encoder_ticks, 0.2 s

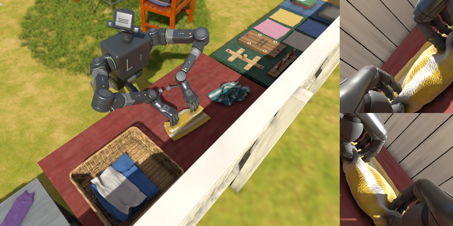R joints 115 34 -124 121 22 -59 98, 537 -79 810, 35 0 -94, 88 34 33, 5, tips 17 36 124, 22 56 126, 4 57 126, -13 50 123, -28 49 110. L joints 114 33 -122 117 23 -58 95, 554 74 809, 35 0 -94, -88 34 -33, 9, tips 17 -35 124, 25 -59 126, 3 -58 126, -13 -53 123, -27 -52 109. Torso joints 173. Base. Camera 1072 -704 1951, -41 45 -79, 72 69 2
3359,2430,633,3427,2293,1374,3160,5,17,36,124,22,56,126,4,57,126,-13,50,123,-28,49,110,3340,2421,655,3384,2308,1392,3131,9,17,-35,124,25,-59,126,3,-58,126,-13,-53,123,-27,-52,109,173,0,0,2048

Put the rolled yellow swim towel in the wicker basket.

3397,2422,625,3406,2392,1424,3124,0,20,73,106,19,33,116,5,44,120,-13,48,122,-27,49,110,3372,2414,652,3364,2403,1432,3090,0,19,-71,106,20,-39,117,5,-44,120,-13,-50,122,-27,-52,109,175,0,0,2048
